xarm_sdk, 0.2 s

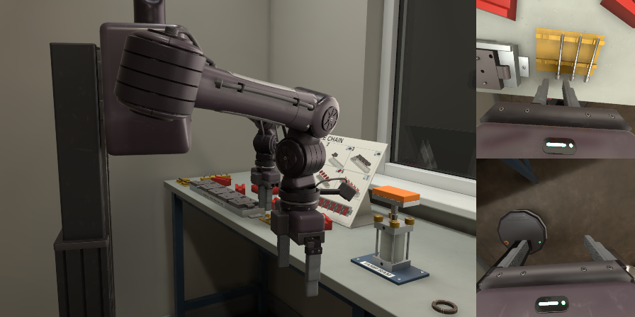R 284 -370 138, -1 0 -100, 7 -100 0, 110. L 414 309 62, 0 1 -100, 30 -95 -1, 26. Base. Camera 32 -1068 471, 20 96 -17, 98 -21 0
right.set_servo_cartesian([283.7, -369.6, 137.9, -180.0, 0.4, 4.1])
right.set_gripper_position(850)
left.set_servo_cartesian([413.7, 309.3, 62.3, -179.5, 0.1, 17.6])
left.set_gripper_position(204)
base.move(0.0, 0.0, 0.0)

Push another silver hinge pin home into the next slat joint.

right.set_servo_cartesian([283.4, -369.4, 138.0, -180.0, 0.4, 4.1])
left.set_servo_cartesian([415.1, 304.9, 55.8, -179.7, 0.1, 17.5])
